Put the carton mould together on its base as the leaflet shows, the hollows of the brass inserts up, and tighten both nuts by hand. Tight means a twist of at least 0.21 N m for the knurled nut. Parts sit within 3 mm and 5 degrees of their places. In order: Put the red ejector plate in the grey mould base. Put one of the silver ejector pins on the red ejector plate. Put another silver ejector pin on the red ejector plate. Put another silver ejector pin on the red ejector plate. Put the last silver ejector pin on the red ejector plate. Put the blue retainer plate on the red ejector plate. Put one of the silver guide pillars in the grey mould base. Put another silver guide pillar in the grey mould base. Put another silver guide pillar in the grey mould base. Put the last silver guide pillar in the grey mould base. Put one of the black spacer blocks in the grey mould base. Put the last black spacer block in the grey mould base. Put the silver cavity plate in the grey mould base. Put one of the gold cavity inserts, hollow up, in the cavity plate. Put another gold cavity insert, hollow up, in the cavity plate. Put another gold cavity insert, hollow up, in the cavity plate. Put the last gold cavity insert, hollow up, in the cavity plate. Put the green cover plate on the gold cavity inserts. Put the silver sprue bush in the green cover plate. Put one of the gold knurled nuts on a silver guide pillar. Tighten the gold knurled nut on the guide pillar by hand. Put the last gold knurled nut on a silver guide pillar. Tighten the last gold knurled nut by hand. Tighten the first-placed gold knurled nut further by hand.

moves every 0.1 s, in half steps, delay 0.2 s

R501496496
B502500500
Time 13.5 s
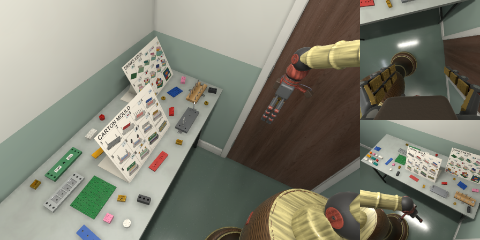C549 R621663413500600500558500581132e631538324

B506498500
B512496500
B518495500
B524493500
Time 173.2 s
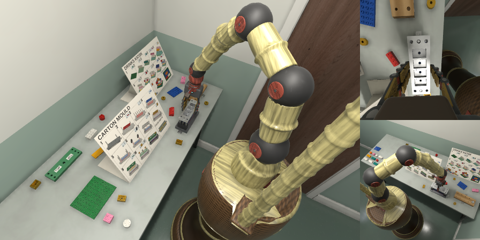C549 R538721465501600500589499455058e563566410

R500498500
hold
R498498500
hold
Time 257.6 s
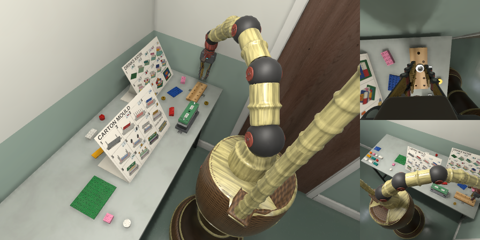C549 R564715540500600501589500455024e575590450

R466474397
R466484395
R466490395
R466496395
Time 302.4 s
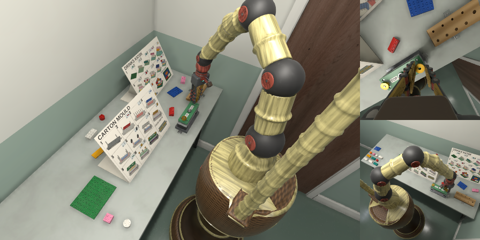C549 R547715483500600500577499564027e567563420

R500496498500394500500
R500496498500394498500
R501496496500394498500
R499496496500394500500
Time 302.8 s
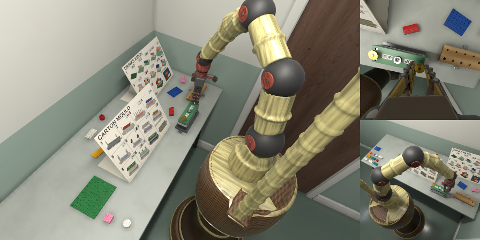C549 R547715483500600500509500600027e567564420

R500496498500392500500
R500496498500392500500
R500496498500394500500
R501496496500394500500
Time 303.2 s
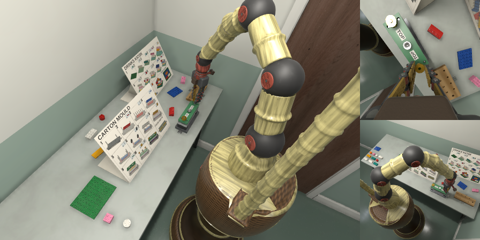C549 R547715483501600500428500569027e567563420

R501496496500400500500
R501496496500438500500
R500496498500478500500
hold
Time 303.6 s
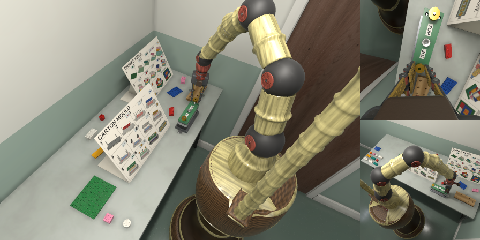C549 R547715483501600500400501509027e567563420

hold
R500500498
R499504498500500502500
R499506498
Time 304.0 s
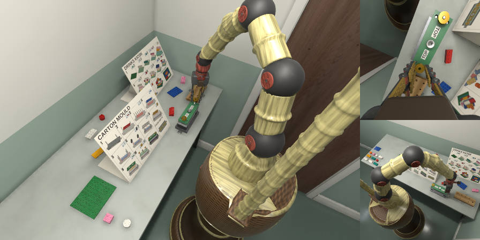C549 R547715483501600500400501499027e567563420

R500504498
R501502496
R501502496
R501502496
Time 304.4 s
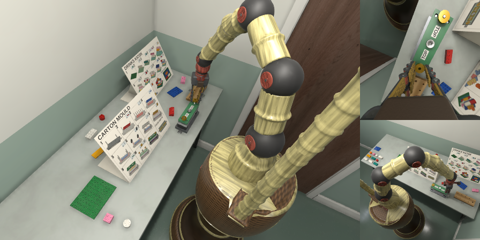C549 R547717483500600500400500499027e567565421

R500502498
R500502498
R500504498
R500506498
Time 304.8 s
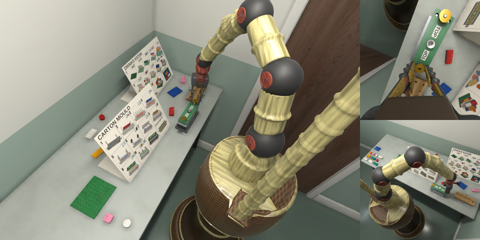C549 R547718483500600500400500499027e567565422

R501506496
R500502498
hold
hold
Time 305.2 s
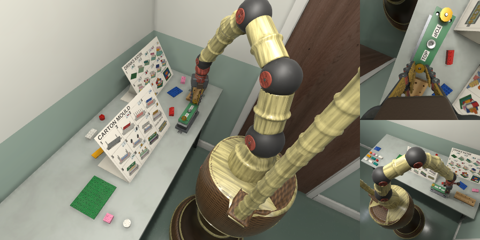C549 R547720483500600500400500499027e566566423

R500498498500544500500
R500500498500590500500
R500500498500608500500
R500500498500610500500
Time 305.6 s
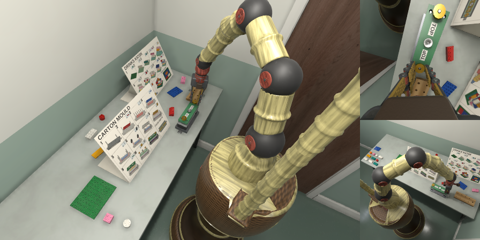C549 R547720483500600500405500530027e566566423

R500498498500610500500
R500498498500610500500
R501498496500610500500
R501498496500610500500
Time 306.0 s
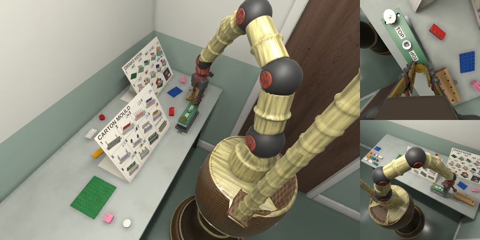C549 R547720483500600500448500585027e566566423

R501498496500610500500
R501498496500610500500
R501500496500610500500
R501500496500610500500
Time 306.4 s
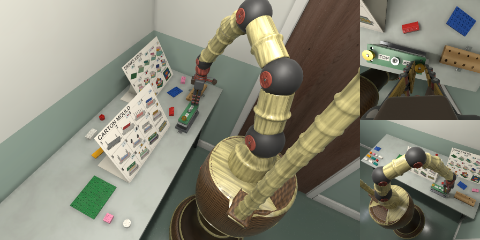C549 R547720483500600500526500596027e567566423

R499500498500610500500
R499500498500610500500
R499498498500610500500
R499498498500610502500
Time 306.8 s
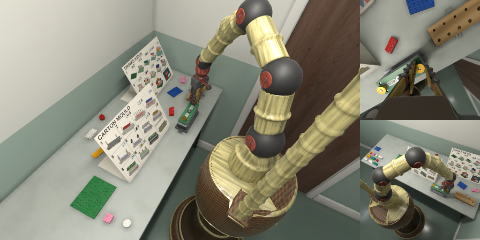C549 R547720482500600500588500547027e566566423

R499498498502610500500
R499498498502610500500
R499498498501610502500
R499498498500610502500
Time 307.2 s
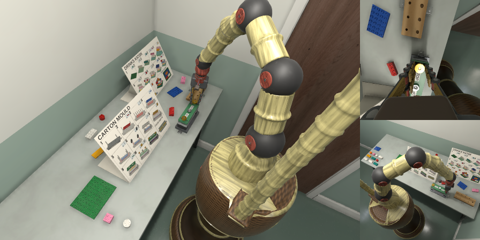C549 R547720482501600500595499467027e566566423

R499498498500610500500
R499498498502610500500
R500500500502610500500
R500498500501610502500
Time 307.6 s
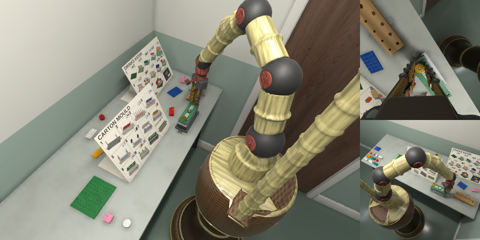C549 R547720482501600500541500409027e566566423

R500498500502610500500
R500500500500610500510
R500500500500610500500
R500500498502602500500
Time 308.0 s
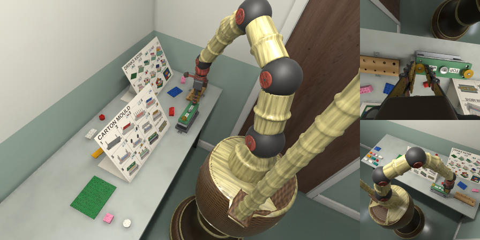C549 R547720482500600500461500408027e566566423

R500500498502564500500
hold
hold
R501494496500500500500
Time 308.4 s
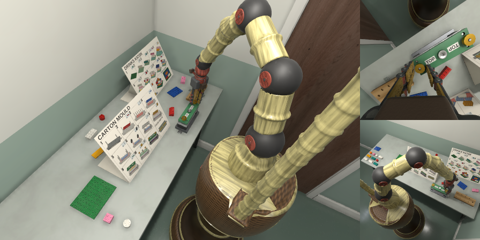C549 R547720483500600500416500445037e566567423

hold
hold
hold
R500496498500454500500
R500496498500408500500
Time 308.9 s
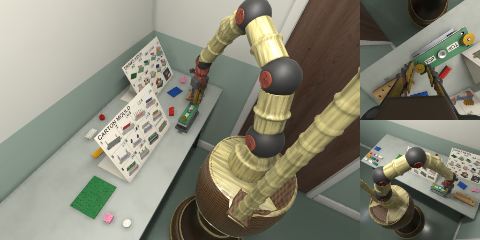C549 R547720483500600500416500445037e566567423

R500496498500390500500
R501498496500390500500
R501496496502390500500
R501496496502390500500
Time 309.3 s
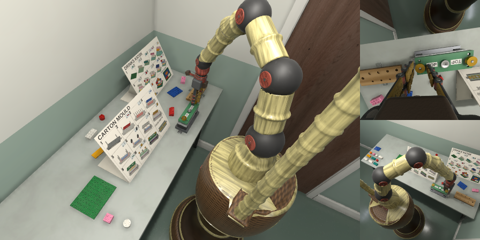C549 R547720483500600500456500410037e566567423

R500496498500390500500
R500496498500390500500
R500496498500390500500
R501496496500390500500
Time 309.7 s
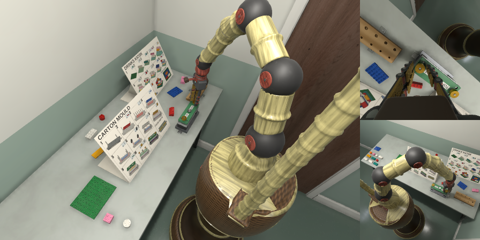C549 R547720483500600500536500407037e566567423

R501496496500390500500
R500496498500390500500
R500496498500390500500
R500496498502390500500
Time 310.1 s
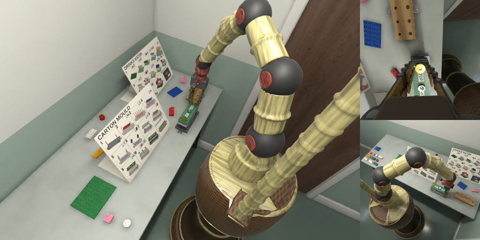C549 R547720483500600500593500462037e566566423

R500496498502390500500
R501496496500390500500
R501496496500390498500
R500496498500390500500
